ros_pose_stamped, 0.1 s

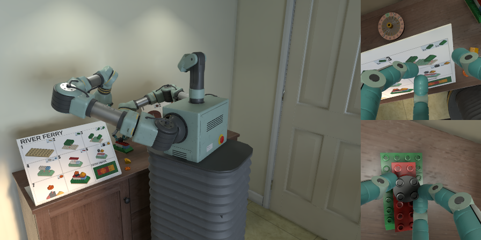R 645 -164 77, 37 -23 -90, -52 -86 1, 17, tips 0 -39 146, 5 2 146, -5 2 146. L 525 109 326, 49 -11 -87, -8 -99 8, 31, tips 0 48 147, 10 -6 146, -9 -5 147. Base. Camera -529 969 728, 52 -79 -32, -83 -55 1
right_pose: {position: {x: 0.6447, y: -0.1637, z: 0.0766}, orientation: {x: 0.940, y: -0.260, z: 0.214, w: 0.063}}
right_gripper: {position: 0.0168}
right_thumb: {thumb_x: 0.0000, thumb_y: -0.0388, thumb_z: 0.1456}
right_index: {index_x: 0.0048, index_y: 0.0018, index_z: 0.1461}
right_middle: {middle_x: -0.0049, middle_y: 0.0021, middle_z: 0.1464}
left_pose: {position: {x: 0.5247, y: 0.1093, z: 0.3256}, orientation: {x: 0.965, y: -0.026, z: 0.255, w: 0.048}}
left_gripper: {position: 0.0307}
left_thumb: {thumb_x: 0.0000, thumb_y: 0.0484, thumb_z: 0.1467}
left_index: {index_x: 0.0099, index_y: -0.0062, index_z: 0.1463}
left_middle: {middle_x: -0.0087, middle_y: -0.0049, middle_z: 0.1467}
base: {forward: 0.0000, left: 0.0000, turn_left: 0.000}

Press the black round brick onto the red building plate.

right_pose: {position: {x: 0.6445, y: -0.1639, z: 0.0758}, orientation: {x: 0.939, y: -0.260, z: 0.214, w: 0.063}}
right_gripper: {position: 0.0356}
right_thumb: {thumb_x: 0.0000, thumb_y: -0.0102, thumb_z: 0.1347}
right_index: {index_x: -0.0292, index_y: -0.0165, index_z: 0.1132}
right_middle: {middle_x: 0.0298, middle_y: -0.0166, middle_z: 0.1123}
left_pose: {position: {x: 0.5246, y: 0.1090, z: 0.3257}, orientation: {x: 0.965, y: -0.026, z: 0.255, w: 0.048}}
left_gripper: {position: 0.0305}
left_thumb: {thumb_x: 0.0000, thumb_y: 0.0481, thumb_z: 0.1467}
left_index: {index_x: 0.0097, index_y: -0.0062, index_z: 0.1462}
left_middle: {middle_x: -0.0083, middle_y: -0.0047, middle_z: 0.1466}
